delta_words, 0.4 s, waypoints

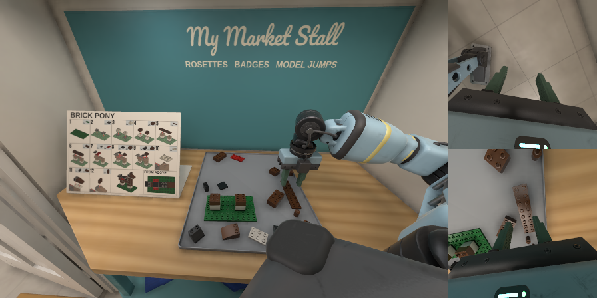R 230 360 378, 0 100 1, 100 0 -2, 42. L -92 1025 -413, 23 95 -22, -71 0 -70, 60. Base. Head -45 31. Camera 1285, 0 52 86, 100 0 0

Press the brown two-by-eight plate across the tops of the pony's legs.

R right 10 down 13 away 4 tipaway 0 L right 0 B500500500
